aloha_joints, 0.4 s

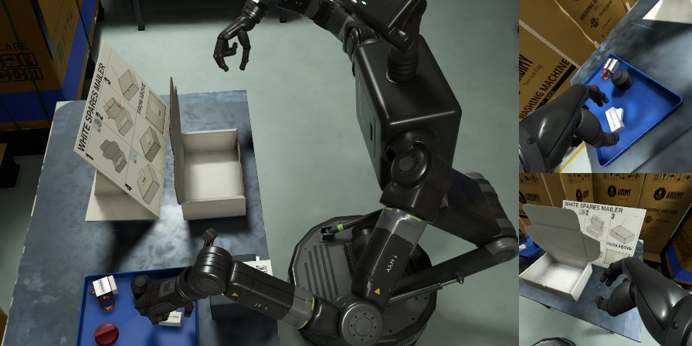R joints 15 70 22 127 -88 74 -134, 413 -285 961, 0 58 -82, 100 0 0, 29, tips 15 25 124, 24 69 125, 6 69 125, -10 40 66, -21 39 60. L joints 52 46 -23 91 48 -77 7, 606 356 807, 2 5 -100, -98 17 -2, 64, tips 15 -7 124, 24 -86 125, 6 -87 125, -10 -40 66, -21 -39 60. Torso joints 178. Base. Camera 467 879 1852, -7 -65 -76, -99 10 0
[0.902, 0.800, -0.407, 1.590, 0.839, -1.345, 0.116, 0.67, 0.015, -0.007, 0.124, 0.024, -0.086, 0.125, 0.006, -0.087, 0.125, -0.010, -0.040, 0.066, -0.021, -0.039, 0.060, 0.258, 1.229, 0.380, 2.217, -1.531, 1.287, -2.331, 0.31, 0.015, 0.025, 0.124, 0.024, 0.069, 0.125, 0.006, 0.069, 0.125, -0.010, 0.040, 0.066, -0.021, 0.039, 0.060, 0.178, 0.000, 0.000, 0.000]

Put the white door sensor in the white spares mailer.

[0.855, 0.794, -0.409, 1.576, 0.822, -1.289, 0.111, 0.67, 0.015, -0.007, 0.124, 0.024, -0.086, 0.125, 0.006, -0.087, 0.125, -0.010, -0.041, 0.066, -0.021, -0.039, 0.060, 0.257, 1.229, 0.380, 2.217, -1.531, 1.287, -2.331, 0.31, 0.015, 0.025, 0.124, 0.024, 0.069, 0.125, 0.006, 0.069, 0.125, -0.010, 0.040, 0.066, -0.021, 0.039, 0.060, 0.178, 0.000, 0.000, 0.000]
